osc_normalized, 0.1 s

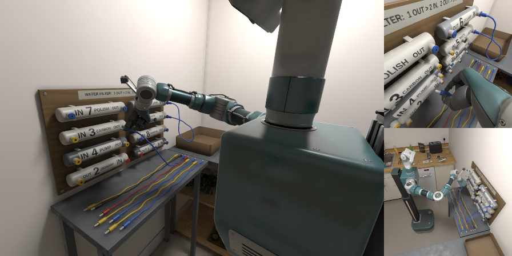R 663 -95 291, 37 43 -82, 46 -86 -24, 2, tips 15 35 124, 16 58 125, 7 45 63, -10 43 56, -22 41 51. Base. Camera 10 314 505, 58 -77 -27, -79 -61 5

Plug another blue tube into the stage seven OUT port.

[0.018, -0.055, 0.066, 0.004, 0.007, -0.077, 1.00, 0.000, 0.000, 0.000, 0.000, 0.000, 0.000, 0.000, 0.000, 0.000, 0.000, 0.000, 0.000, 0.000, 0.000, 0.000, 0.000, 0.000, 0.000]
